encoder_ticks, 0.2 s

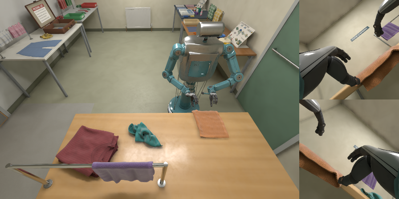R joints 1 17 -37 102 -110 -34 117, 492 -92 841, 89 14 -43, 42 7 90, 69, tips 15 5 124, 22 89 125, 4 89 125. L joints 40 33 -91 101 -76 -74 113, 493 78 842, 89 -16 -42, -42 8 -91, 70, tips 15 -5 125, 22 -89 125, 4 -89 125. Torso joints 276. Base. Camera 1347 -516 1793, -70 0 -72, 1 100 -1
2065,2243,1622,3207,798,1664,3374,69,15,5,124,22,89,125,4,89,125,2502,2421,1017,3197,1184,1203,3339,70,15,-5,125,22,-89,125,4,-89,125,276,0,0,2048

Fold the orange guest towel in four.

2114,2262,1566,3108,727,1579,3501,74,15,1,124,22,92,125,4,92,125,2489,2382,1010,3094,1128,1193,3416,76,15,-1,125,22,-93,125,4,-92,125,276,0,0,2048
